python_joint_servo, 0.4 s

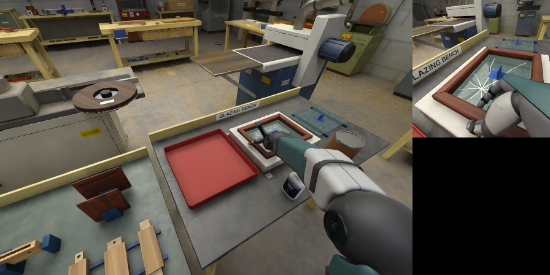R joints -53 39 82 13 65, 472 605 69, -20 64 -74, 98 9 -18, 15, tips 16 26 124, 15 68 125, 6 43 74. Torso joints 485. Base. Head 59 43. Camera -17 244 622, 38 63 -68, 85 -52 0
arm.servo_j([-0.922, 0.681, 1.438, 0.229, 1.133])
arm.gripper.move(0.015)
arm.move_thumb(0.016, 0.026, 0.124)
arm.move_index(0.015, 0.068, 0.125)
arm.move_middle(0.006, 0.043, 0.074)
torso.move(0.485)
base.move(0.000, 0.000, 0.000)
head.move(1.024, 0.750)

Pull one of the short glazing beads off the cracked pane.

arm.gripper.move(0.000)
arm.move_thumb(0.017, 0.048, 0.118)
arm.move_index(0.018, 0.047, 0.118)
arm.move_middle(0.006, 0.043, 0.072)
